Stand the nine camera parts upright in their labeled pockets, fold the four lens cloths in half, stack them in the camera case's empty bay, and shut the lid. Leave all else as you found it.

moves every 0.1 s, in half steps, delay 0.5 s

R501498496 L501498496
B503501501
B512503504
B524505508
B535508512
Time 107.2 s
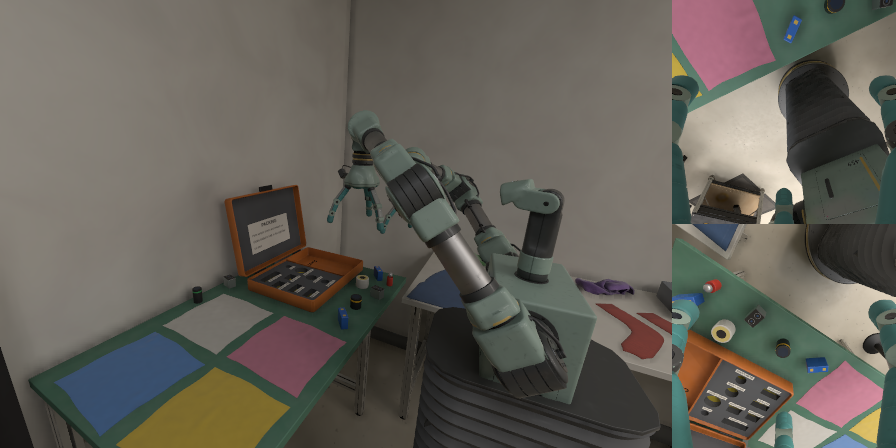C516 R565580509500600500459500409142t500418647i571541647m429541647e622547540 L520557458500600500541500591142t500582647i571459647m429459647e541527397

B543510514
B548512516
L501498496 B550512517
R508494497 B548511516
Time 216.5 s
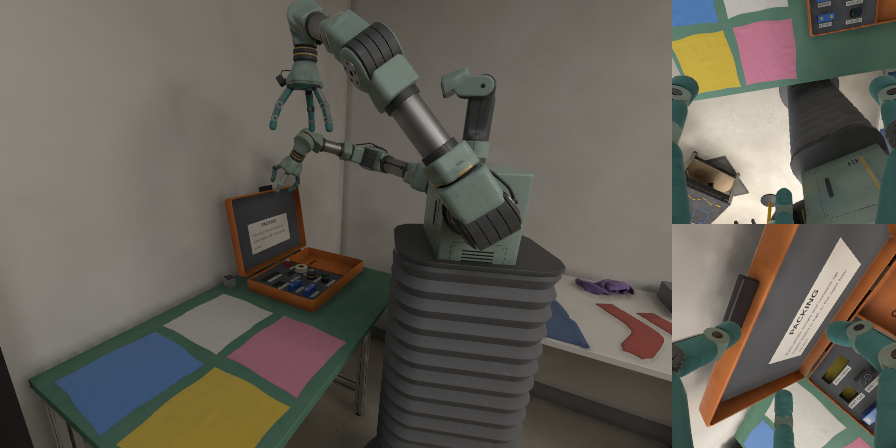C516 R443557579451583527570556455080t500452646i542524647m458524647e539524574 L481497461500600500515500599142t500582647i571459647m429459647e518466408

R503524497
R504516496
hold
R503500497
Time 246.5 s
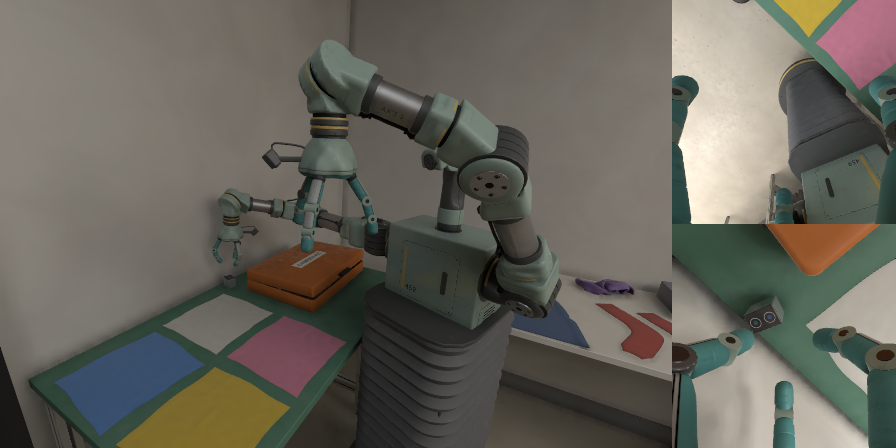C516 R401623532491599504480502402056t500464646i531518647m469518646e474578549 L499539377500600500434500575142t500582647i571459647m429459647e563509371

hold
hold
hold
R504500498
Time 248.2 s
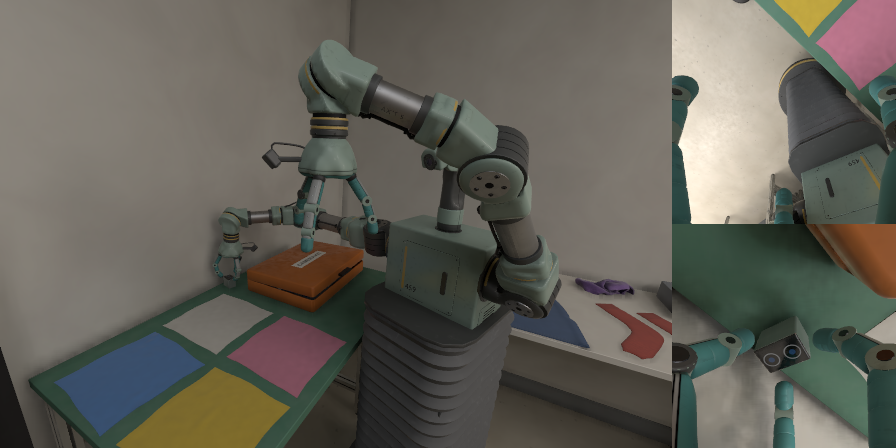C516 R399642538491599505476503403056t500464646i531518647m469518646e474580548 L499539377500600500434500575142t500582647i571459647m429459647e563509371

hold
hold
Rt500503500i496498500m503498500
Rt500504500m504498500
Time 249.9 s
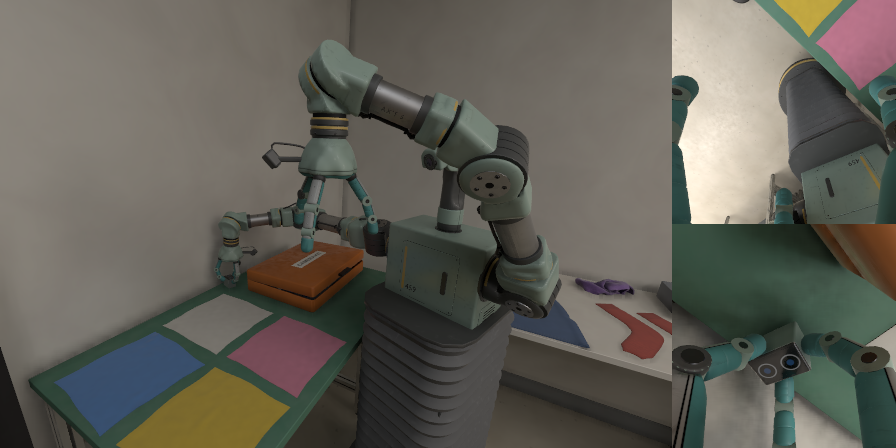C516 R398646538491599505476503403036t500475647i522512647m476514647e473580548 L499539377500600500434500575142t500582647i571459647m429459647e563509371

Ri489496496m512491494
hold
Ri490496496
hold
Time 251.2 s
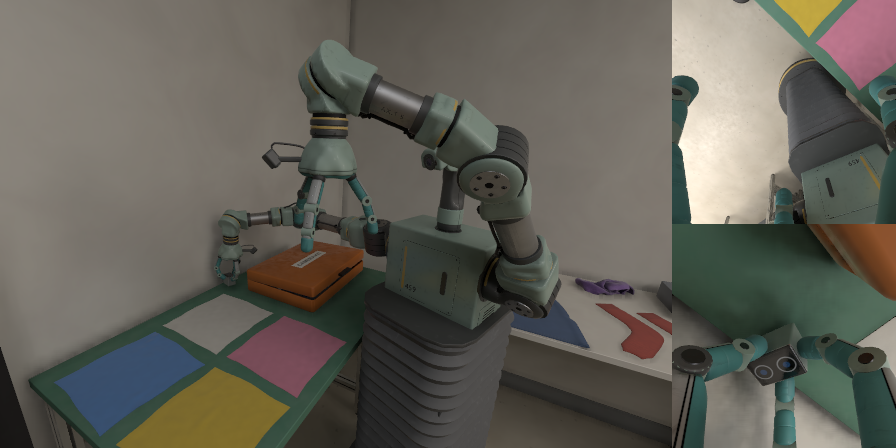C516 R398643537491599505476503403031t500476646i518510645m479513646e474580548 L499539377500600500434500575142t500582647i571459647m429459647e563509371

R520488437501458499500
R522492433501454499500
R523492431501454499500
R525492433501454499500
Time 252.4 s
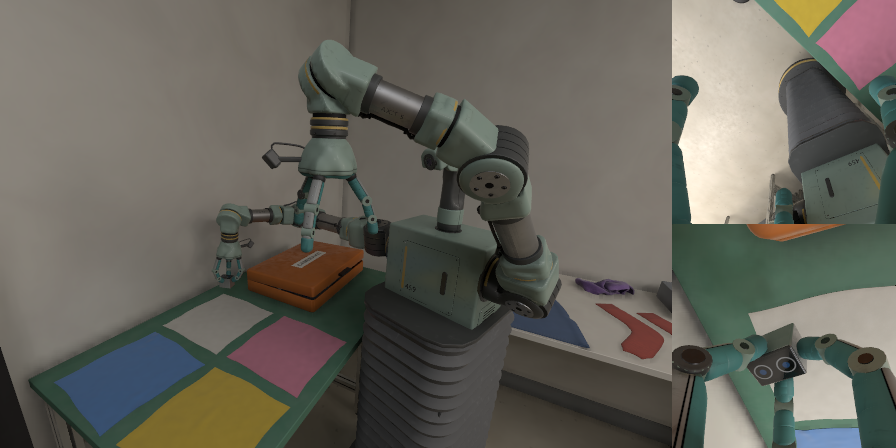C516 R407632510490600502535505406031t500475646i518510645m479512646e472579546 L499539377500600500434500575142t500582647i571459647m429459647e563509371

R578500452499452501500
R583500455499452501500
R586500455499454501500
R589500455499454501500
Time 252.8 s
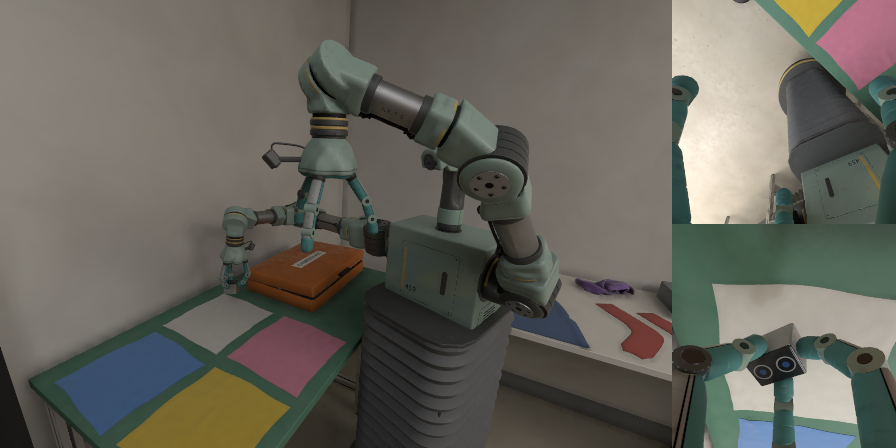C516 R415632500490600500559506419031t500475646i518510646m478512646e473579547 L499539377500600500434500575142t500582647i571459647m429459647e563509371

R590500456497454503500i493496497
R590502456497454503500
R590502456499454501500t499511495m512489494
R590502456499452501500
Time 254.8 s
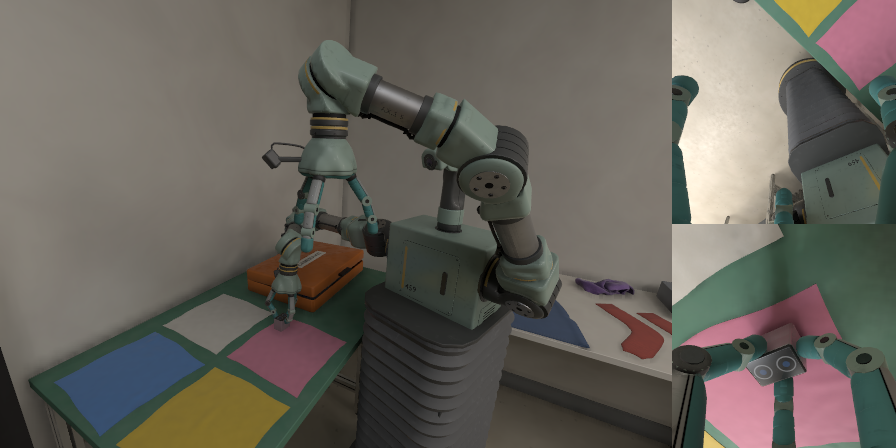C516 R464646472492599488600508502031t500475646i518510646m479512646e474580549 L499539377500600500434500575142t500582647i571459647m429459647e563509371

Rt500503499i498499500m503497499
Rt500499500i501500500m499500500
Rt500498500i502501500m498501500
Rt500497500i503502500m497501500
Rt500496500i504502500m497502500
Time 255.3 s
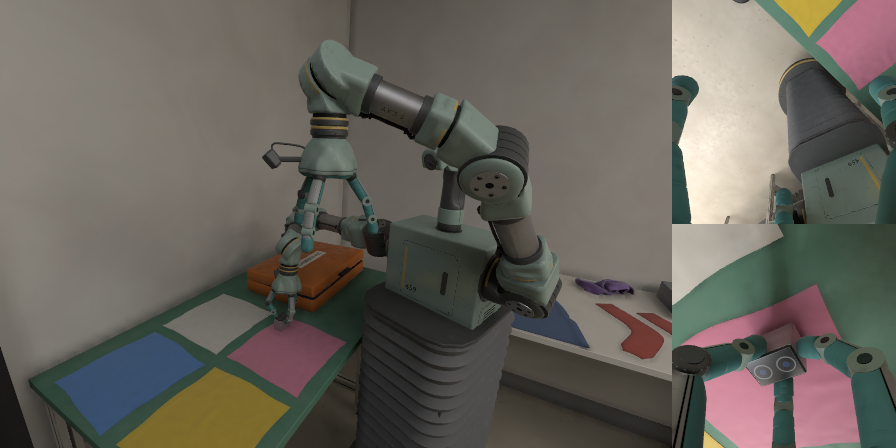C516 R464646472492599488600508502031t500475646i518510646m479512646e474580549 L499539377500600500434500575142t500582647i571459647m429459647e563509371

Rt500492500i510506500m494504500
Rt500495500
Rt500497500
Ri503502500m498501500
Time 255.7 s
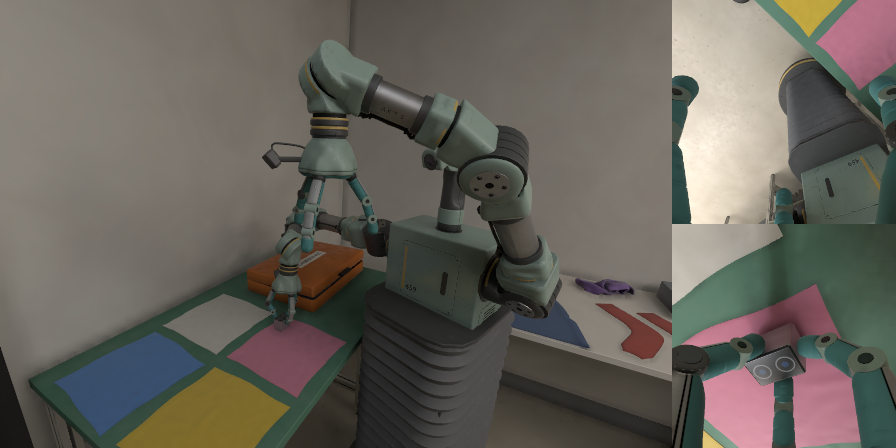C516 R464646472492599488600508502034t500473646i519510646m477513646e474580549 L499539377500600500434500575142t500582647i571459647m429459647e563509371

hold
hold
R503486500t500497500i503502500m497502500
R503474500
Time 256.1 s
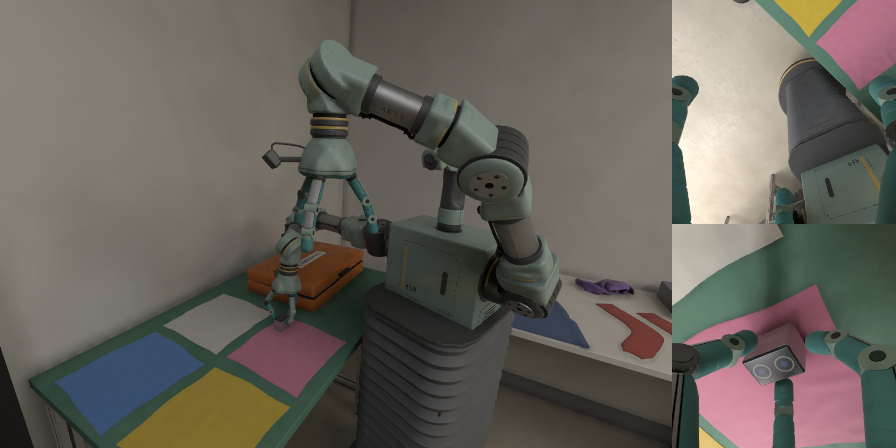C516 R464646472492599488600508502049t500466646i527515646m472516646e474580549 L499539377500600500434500575142t500582647i571459647m429459647e563509371

R503456500
R503440500
R503422500
R503410506
R500404527500502500500
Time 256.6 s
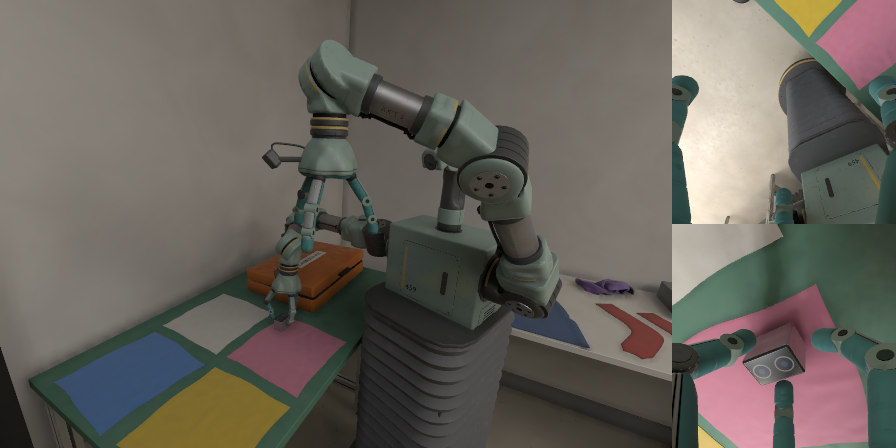C516 R464646472492599488600508502053t500465646i530517646m470517646e474580549 L499539377500600500434500575142t500582647i571459647m429459647e563509371

R495408555501504499500
R487432590501508496500
R485458612503510494500
R482482625503512494500e602476573
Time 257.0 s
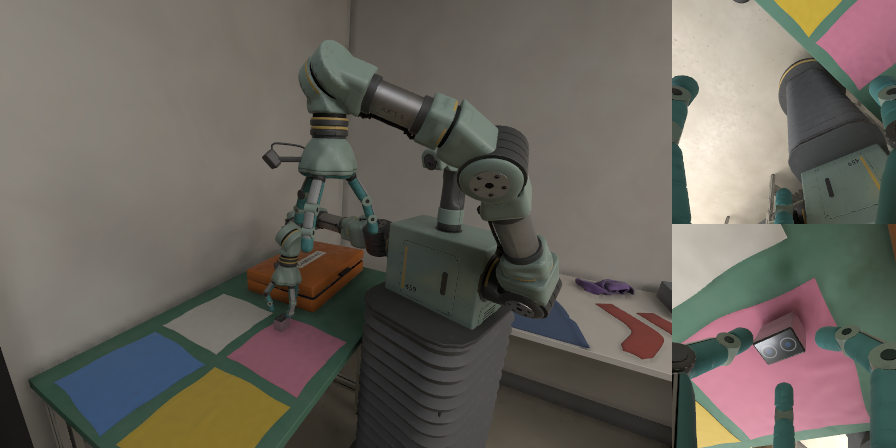C516 R464637472492599488600508502059t500463646i533518646m467519647e475579549 L499539377500600500434500575142t500582647i571459647m429459647e563509371

R480490629503512494500e603480566
R480494629503512494500e598484556
R480494629503510494500
R480494629504510496500
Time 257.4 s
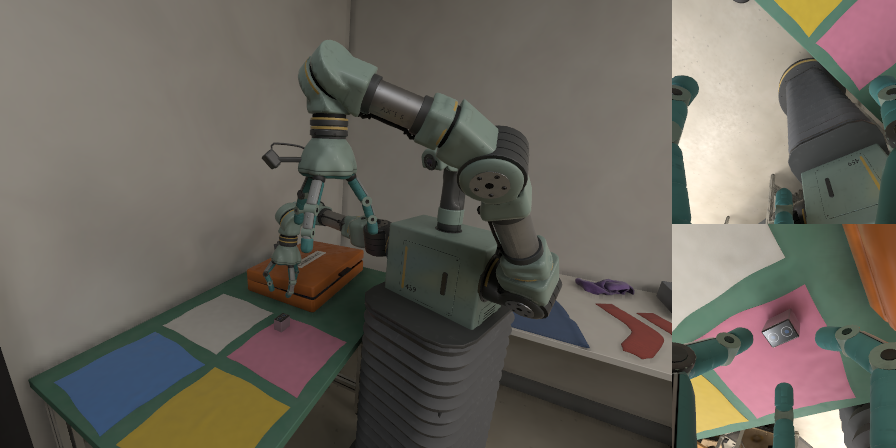C516 R463624477492599488600508501060t500463646i533519646m467519647e480576554 L499539376500600500434500575142t500582647i571459647m429459647e563509371

R480496629504510496500
R480494629503512497500
R482494631501512496500e553478514
R480494632504512496500e538480509
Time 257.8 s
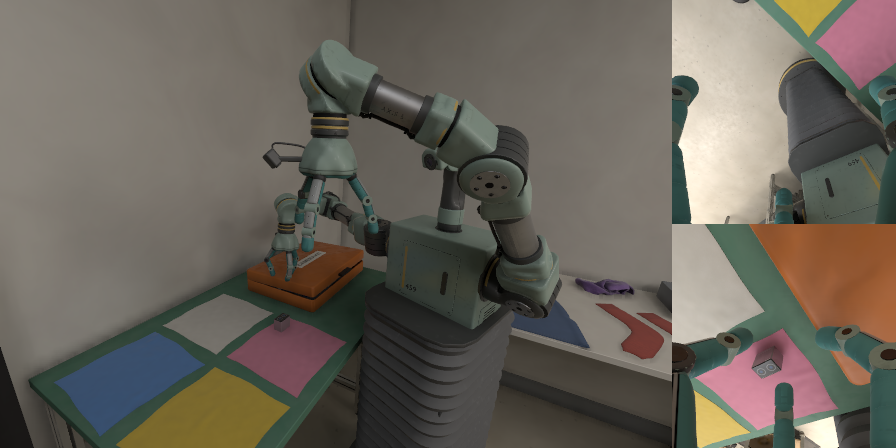C516 R460620498495599490600504494060t500463646i533519646m467519647e498572566 L499539377500600500434500575142t500582647i571459647m429459647e563509371

R482494631503512494500
R480494629504512496500 L503498500
R480494629504512496500
R480494629504510496500
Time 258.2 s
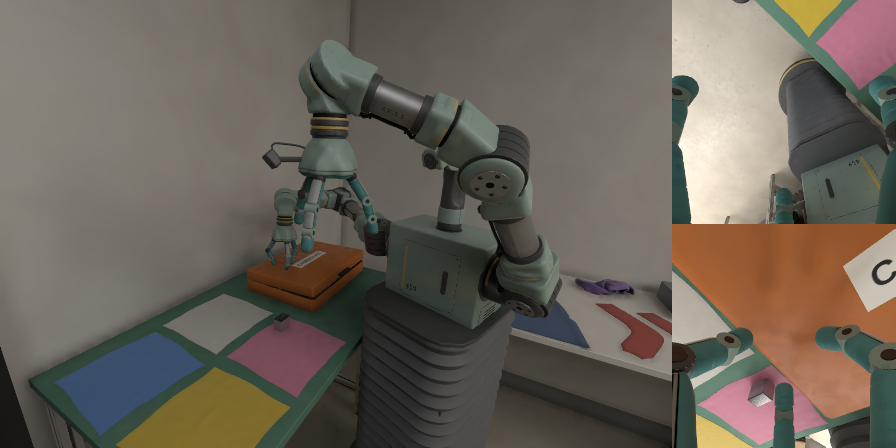C516 R456620523498600491599501487060t500463646i533519646m467519647e512568572 L499539377500600500434500575142t500582647i571459647m429459647e563509370

R480494629504510496500e483484492
R480494629503510494500e471490490
R480494629503512494500e458494486
R480494629504512496500
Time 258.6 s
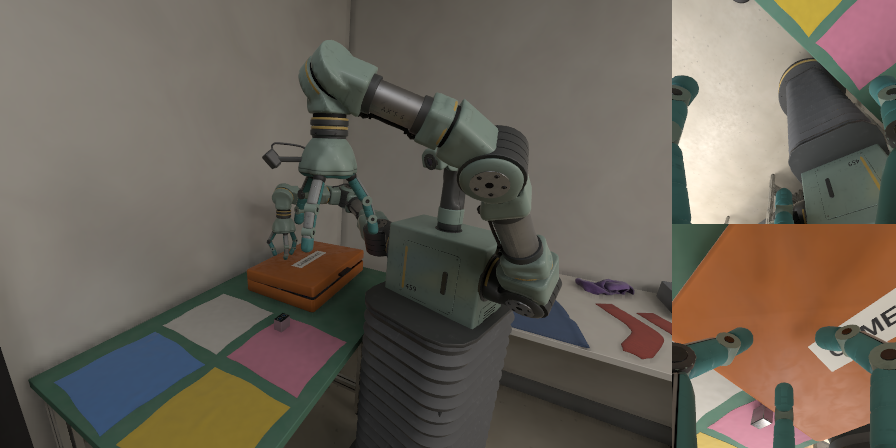C516 R452620546501600492598498480060t500463646i533519646m467519647e518564573 L499539377500600500434500575142t500582647i571459647m429459647e563509371

R482494628504512496500
R483498618504510496500
R484502605503508497500
R487514590503508497500
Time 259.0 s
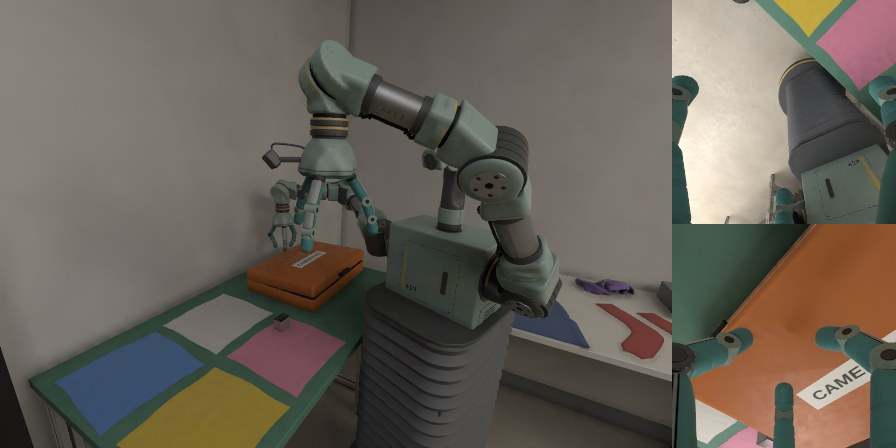C516 R448619568504600493596495474060t500463646i533519646m467519647e517560572 L499539377500600500434500575142t500582647i571459647m429459647e563510371

R494536568
R499558545504504498500
R502566524503502500500
R503560508
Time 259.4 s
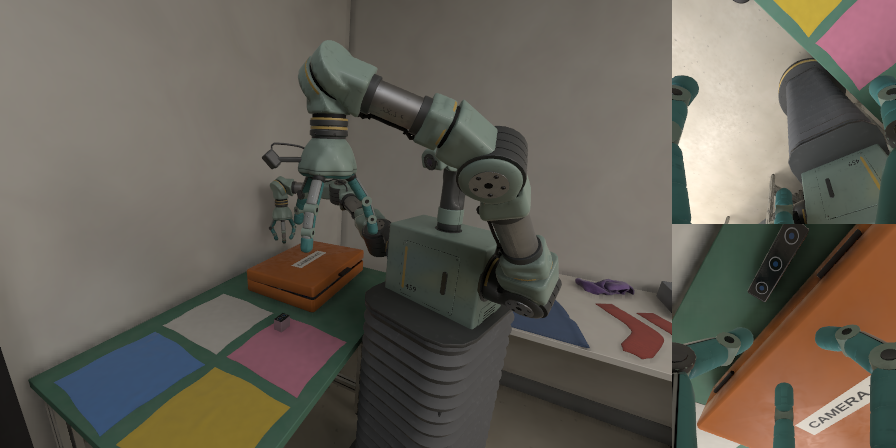C516 R445619589507600494594492468060t500463646i533519646m467519647e508559569 L499539377500600500434500575142t500582647i571459647m429459647e563510371

R506546503
R506532497
hold
hold
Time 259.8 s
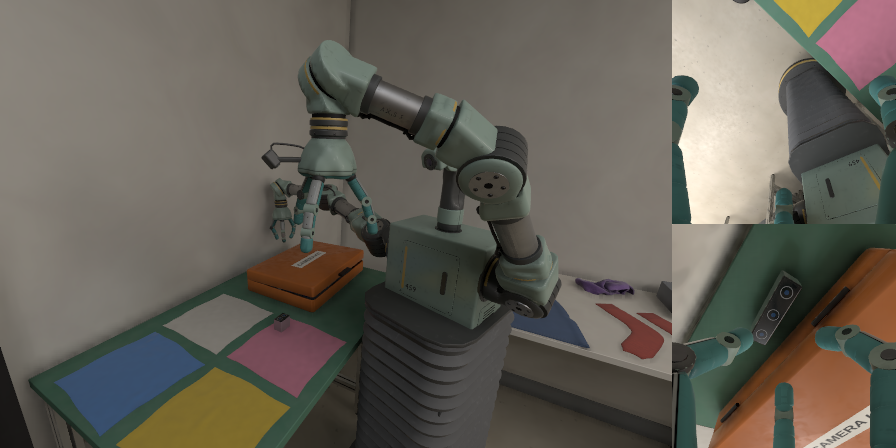C516 R443624602508600495593490464060t500463646i533519646m467519647e496565564 L499539377500600500434500575142t500582647i571459647m429459647e563510371

hold
R503500497
R504504498
R504508498
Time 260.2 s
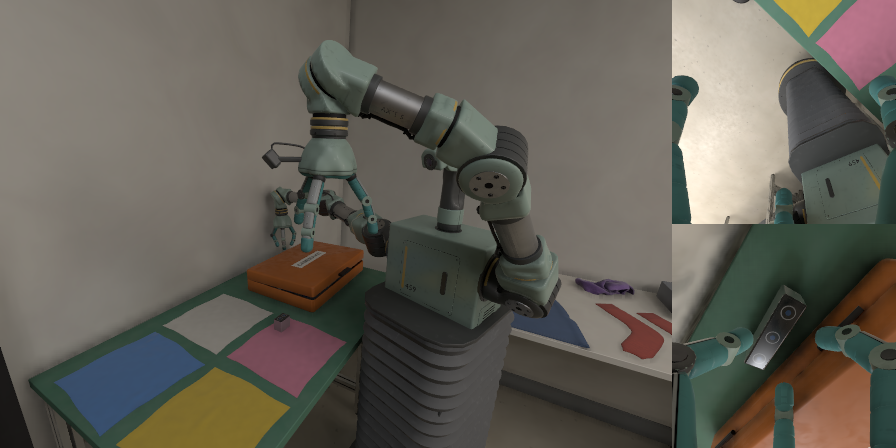C516 R443634604508600495593491464060t500463646i533519646m467519647e495570564 L499539377500600500434500575142t500582647i571459647m429459647e563510371

R504512498
R504516498
R504522498
R504526498
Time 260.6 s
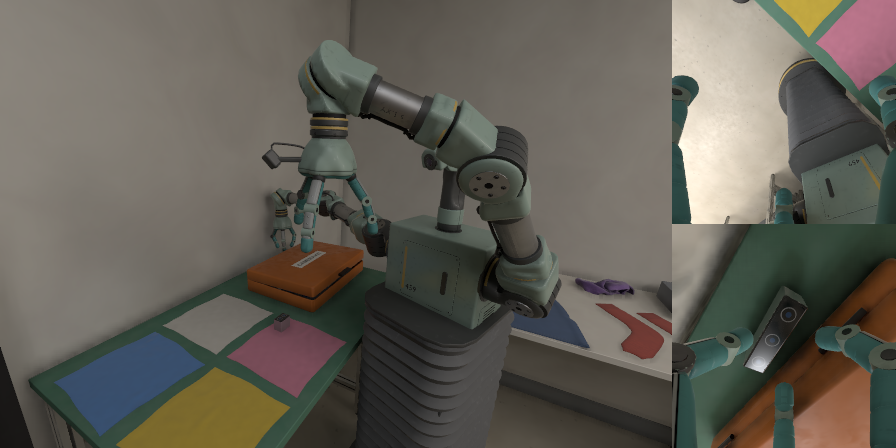C516 R443635604508600495593491464060t500463646i533519646m467519647e495570565 L499539377500600500434500575142t500582647i571459647m429459647e563510371

R506528497
R504528498
R504524498
R504520498
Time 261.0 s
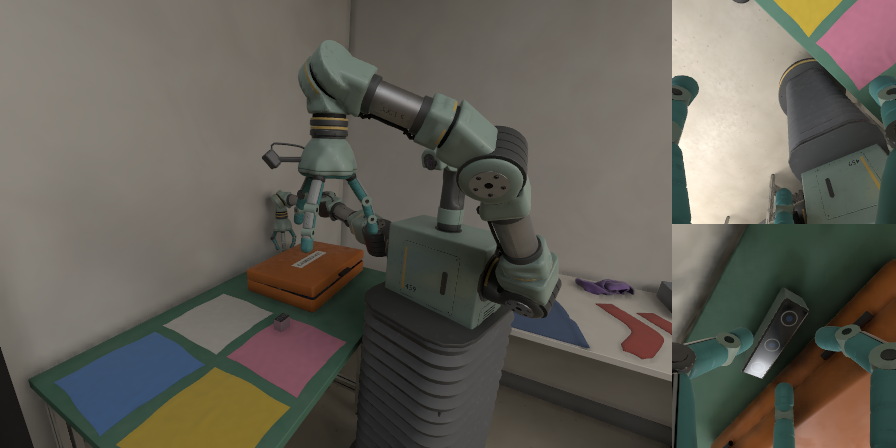C516 R443637604508600495593491464060t500463646i533519646m467519647e495571565 L499539377500600500434500575142t500582647i571459647m429459647e563510371

R504514498e497516497
R504510498e497516497
R504504498
hold
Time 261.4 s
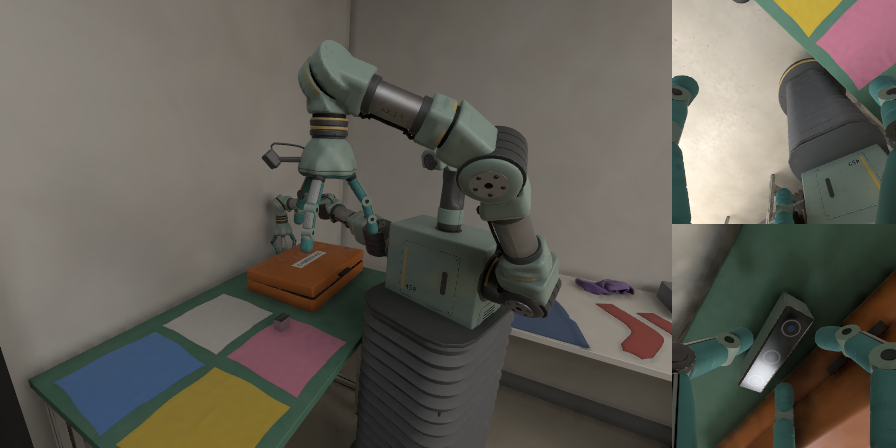C516 R443642603508600495593491464060t500463646i533519646m467519647e495574565 L499539377500600500434500575142t500582647i571459647m429459647e563510371

R504498498
hold
hold
hold
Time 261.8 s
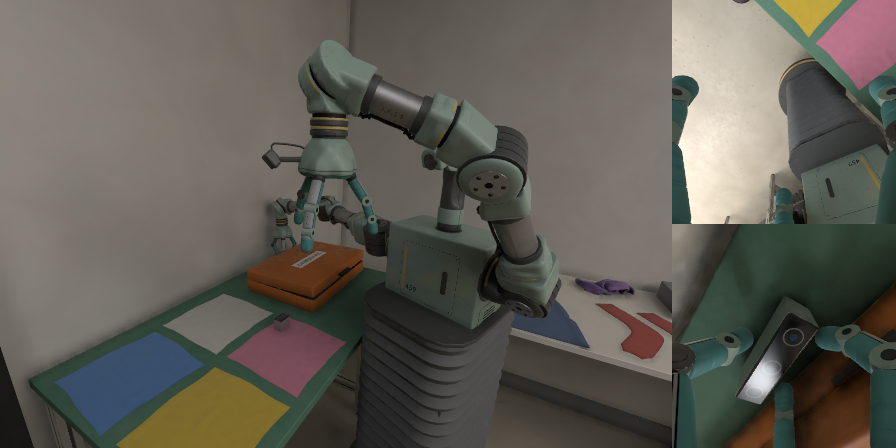C516 R443646603508600495593491464060t500463646i533519646m467519647e495576565 L499539377500600500434500575142t500582647i571459647m429459647e563510371

hold
hold
R504496496
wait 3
Rt500503500i497499500m503498500
Rt500511500i490495500m510494500
Rm510494500
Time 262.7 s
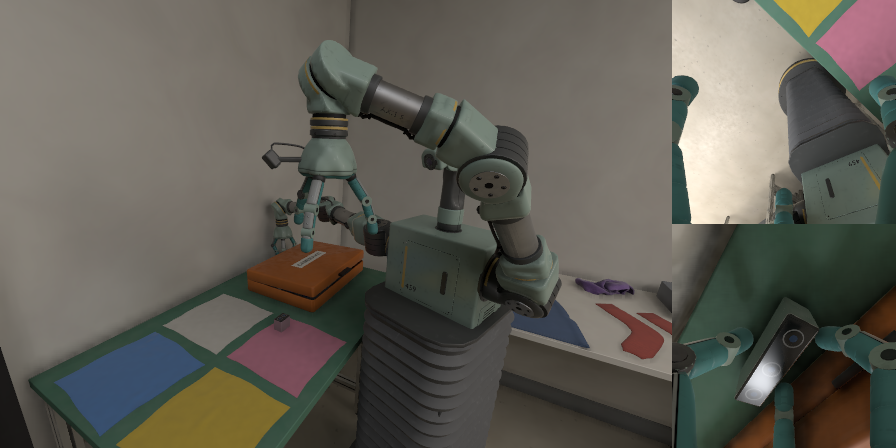C516 R443646603508600495593491464060t500463646i533519646m467519647e495576565 L499539377500600500434500575142t500582647i571459647m429459647e563510371

Rt500502500i497498500m504498499
Rt500506498i492495497m509495497
Rt500511496i486492494m514492494
Rt500513495i484491493m515491493
Rt500513496i488492495m511492495
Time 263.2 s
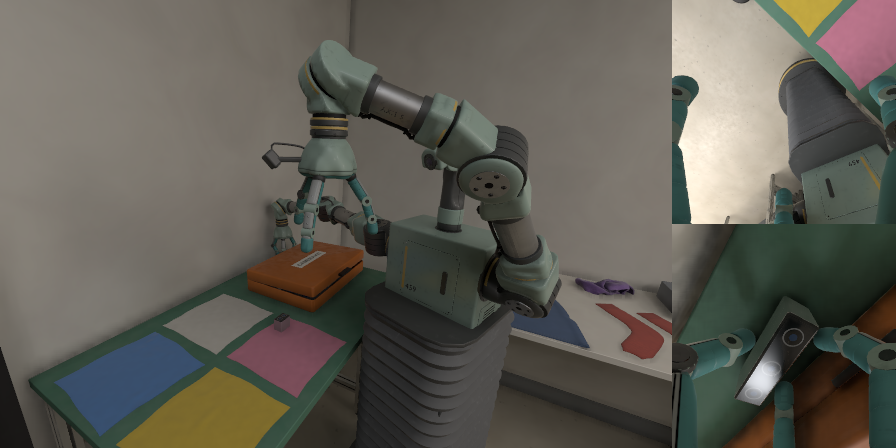C516 R444646603508600495593491464052t500467646i530517646m470517647e496576565 L499539377500600500434500575142t500582647i571459647m429459647e563510371

R504496498t500514495i494492497m506492497
Rt500513495i495493497m506493497
Rt500512496i496494498m504493498
Rt500511497i498495499m502494499
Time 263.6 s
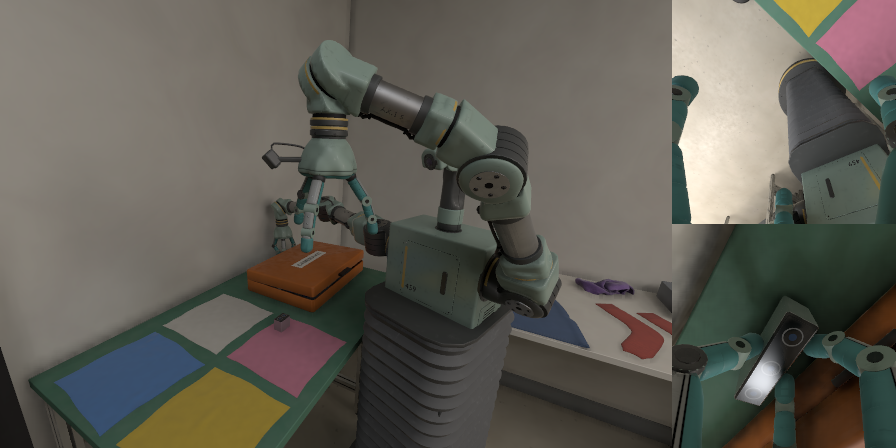C516 R444646603508600495593491464034t500473646i520513644m481513645e496576565 L499539377500600500434500575142t500582647i571459647m429459647e563510371

Rt500510497i499495499m501495499
R504494498t500508498i501496500m499496500
R504490498t500506498i503497501m497497500
R504480498t500505498i505498501m496498501
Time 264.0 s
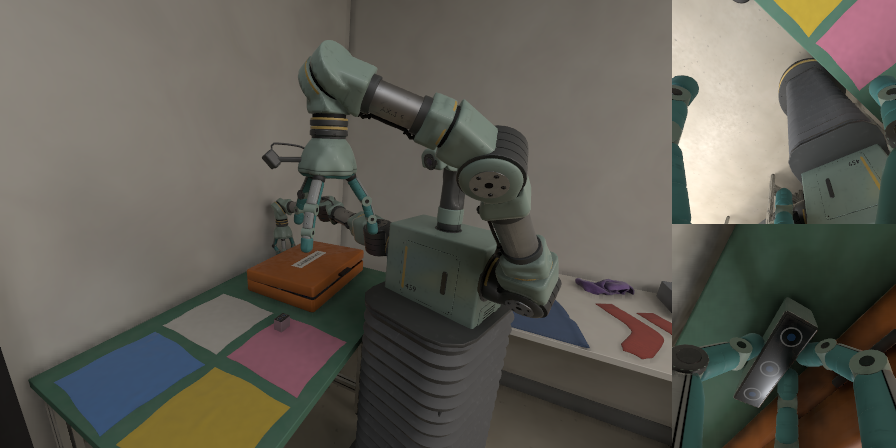C516 R444646603508600495593491464026t500473646i514512643m487512643e496576565 L499539377500600500434500575142t500582647i571459647m429459647e563510371

R504468498t500504498i506499501m495498501
R504454498t500503499i506500501m495499501
R501440499i501498500m498498500
R501426499t500506498i495496498m504496498
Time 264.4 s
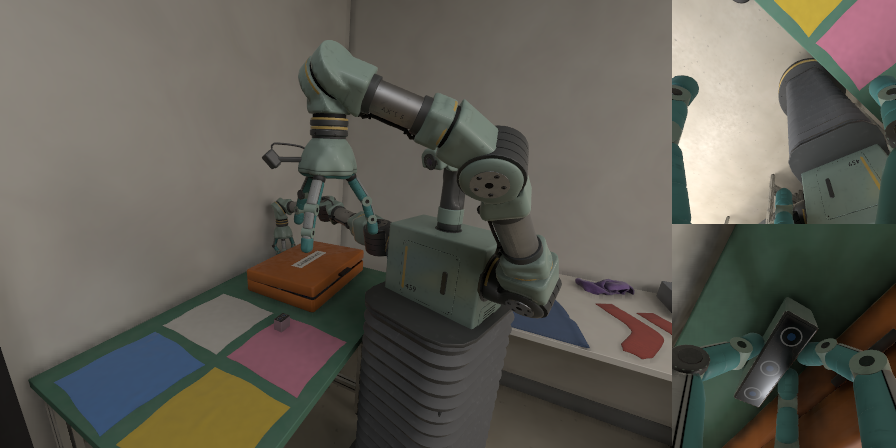C516 R444646603508600495593491464027t500473647i514512643m486512644e496576565 L499539377500600500434500575142t500582647i571459647m429459647e563510371

R501412499t500509497i491494496m509494496
R503400494t500510497
R502390486500498500500t500510497i494495498
R504400463500496500500i499496500m501495499
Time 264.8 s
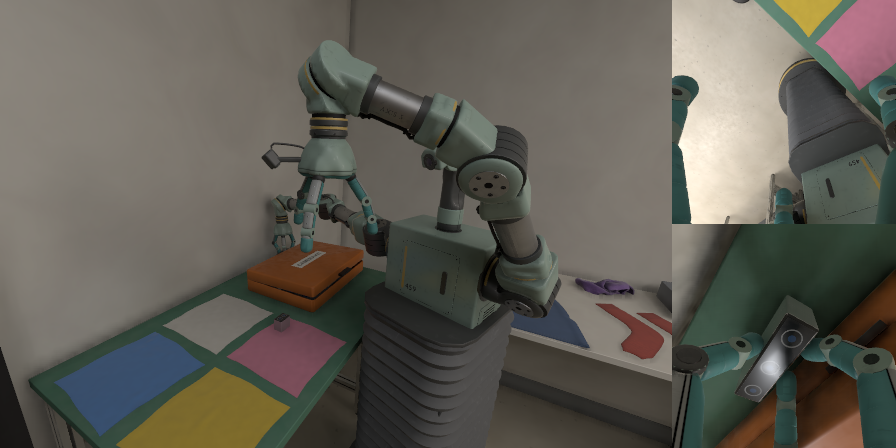C516 R444641603508600495593491464033t500472647i519513645m482513645e496574565 L499539377500600500434500575142t500582647i571459647m429459647e563510371

R506428435499492501500t500508498i502497501m498496501e544458514
R510458411499488501500t500506498i504497501m496497501e560472523
R512480393500486503500t500504499i505498501m496498501
R512490382500484503500i505499501m495499501
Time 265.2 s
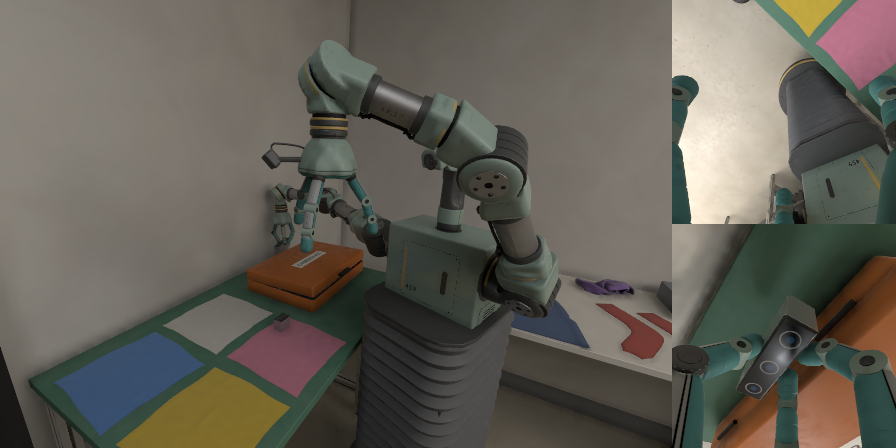C516 R443626603508600495593491464027t500473647i514512643m486512643e496567564 L499539377500600500434500575142t500582647i571459647m429459647e563510371

R510496375499484501500t500503499i505499501
R510496372499482501500t500502499i504500501m496500501
R510496372499482501500m497499501
R511496374499482501500t500503499i502499500
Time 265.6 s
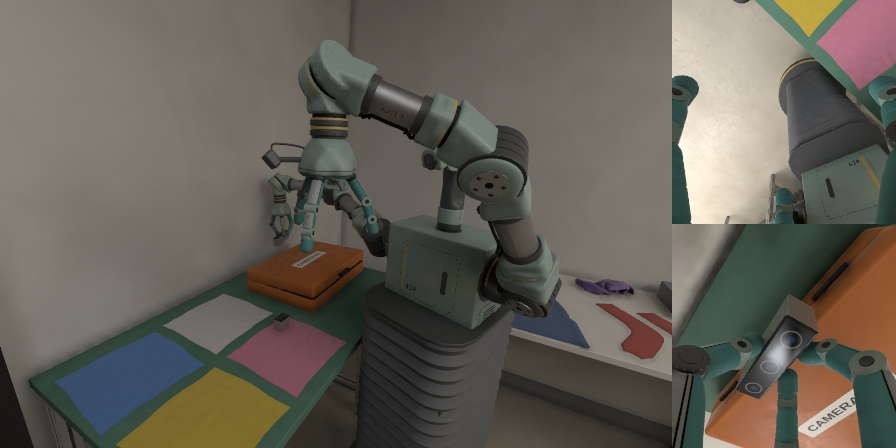C516 R443615592508600496594491468029t500473647i515513644m485513644e502559566 L499539376500600500434500575142t500582647i571459647m429459647e563509371

R511498374499484501500t500505499i498497499m502497499e493516502
R511498374497484503500t500500501i502500501m498500500e480520498
R511498374497484503500e472524495
R510498375499482501500t500498500i502501501
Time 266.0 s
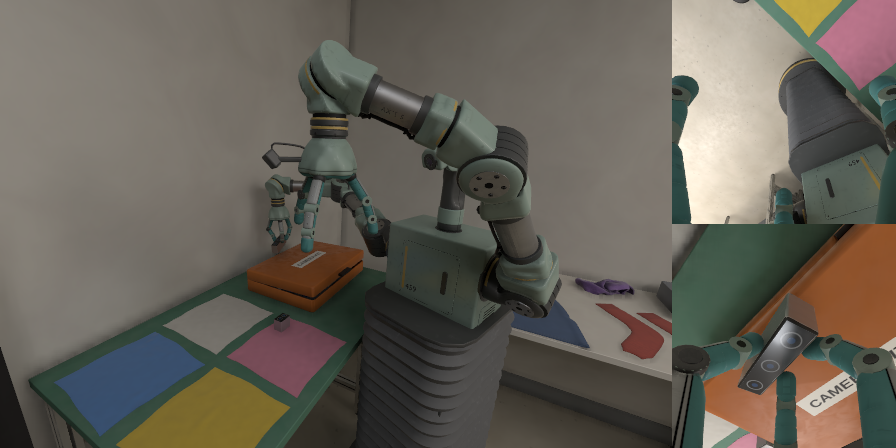C516 R444615572507600497597492478035t500472647i520514645m480514646e510557569 L499539377500600500434500575142t500582647i571459647m429459647e563510371

R511498374499482501500m499501501
R510498372499482501500
R511496374499484501500
R510496375499484501500
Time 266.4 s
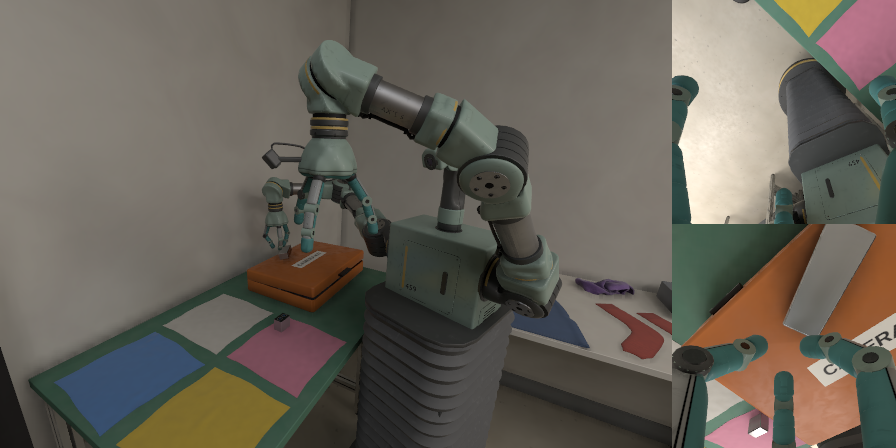C516 R446615550506600498599494487033t500475647i521512646m479512646e511558569 L499539377500600500434500575142t500582647i571459647m429459647e563509371

R510496375499484501500e422534463
R511498374499482501500e414544455
R511498374499482501500
R510498375499482501500
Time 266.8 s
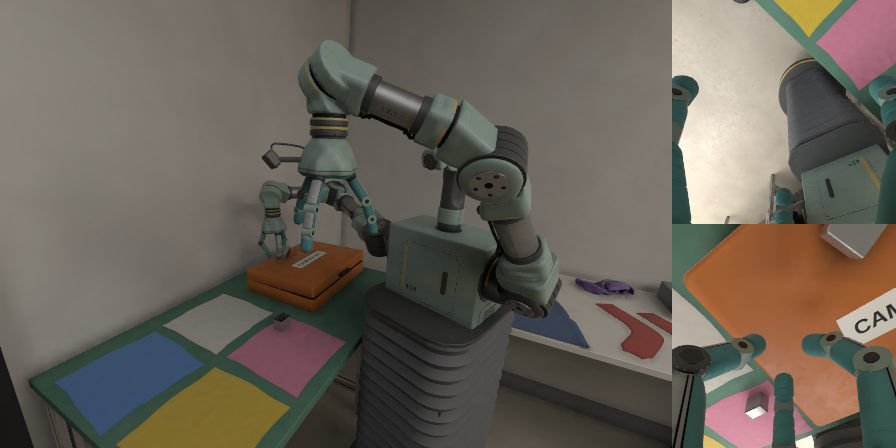C516 R447615529505600498600495498036t500474646i522513646m477513647e505561568 L499539377500600500434500575142t500582647i571459647m429459647e563510371

R510498375499484501500
R508498374500484503500
R510496372500484503500
R510496372499484501500
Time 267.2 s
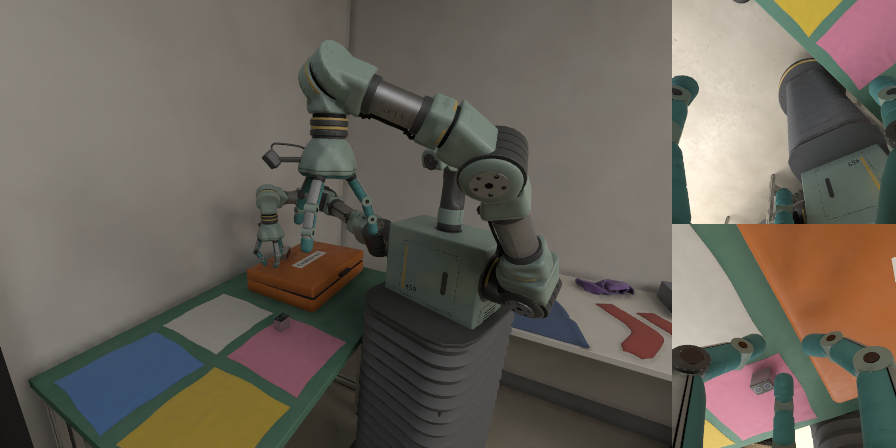C516 R448615508505600499600495508036t500474646i522513646m477513647e492566562 L499539377500600500434500575142t500582647i571459647m429459647e563510371

R511496374499482501500e420532387
R511498374499482501500e431506389
R511504377500482503500e441490390
R510516381500484503500e451488400
